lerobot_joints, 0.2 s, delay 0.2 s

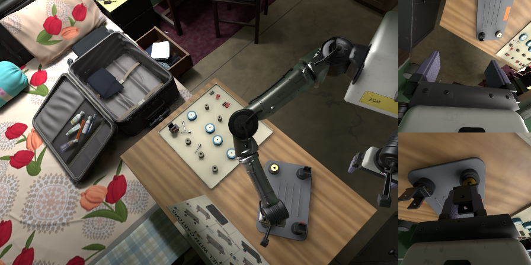R joints 76 35 -108 84 80 -63 -142, 552 -211 91, 1 0 -100, 27 -96 0, 28. L joints 106 16 -83 114 109 -94 99, 368 -18 465, 0 0 -100, 0 -100 0, 94. Torso joints 461. Base. Camera 753 -222 1299, -31 -33 -89, -48 87 -15
{"right_j1.pos": 76.4, "right_j2.pos": 34.9, "right_j3.pos": -108.0, "right_j4.pos": 84.1, "right_j5.pos": 80.3, "right_j6.pos": -63.4, "right_j7.pos": -142.3, "right_grip.pos": 29, "left_j1.pos": 106.3, "left_j2.pos": 15.9, "left_j3.pos": -82.9, "left_j4.pos": 113.7, "left_j5.pos": 109.0, "left_j6.pos": -94.0, "left_j7.pos": 99.5, "left_grip.pos": 100, "t1.pos": 460.8, "forward.pos": 0.0, "left.pos": 0.0, "turn_left.pos": 0.0}

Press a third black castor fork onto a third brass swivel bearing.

{"right_j1.pos": 75.4, "right_j2.pos": 34.4, "right_j3.pos": -108.0, "right_j4.pos": 82.8, "right_j5.pos": 79.8, "right_j6.pos": -62.5, "right_j7.pos": -142.6, "right_grip.pos": 1, "left_j1.pos": 106.3, "left_j2.pos": 15.9, "left_j3.pos": -82.9, "left_j4.pos": 113.7, "left_j5.pos": 109.0, "left_j6.pos": -94.0, "left_j7.pos": 99.5, "left_grip.pos": 100, "t1.pos": 460.8, "forward.pos": 0.0, "left.pos": 0.1, "turn_left.pos": 0.0}
